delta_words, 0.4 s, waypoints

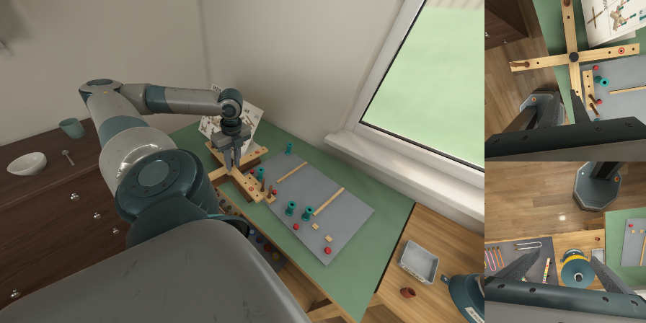R 628 300 -91, 0 100 0, -47 0 88, 128. L -37 508 479, -1 100 0, 81 1 59, 26. Base. Head 62 45. Camera 691, 0 71 70, 100 0 0

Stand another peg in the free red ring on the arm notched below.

R right 1 tipaway 0 L right 126 down 54 near 5 tipaway 0 B500500500
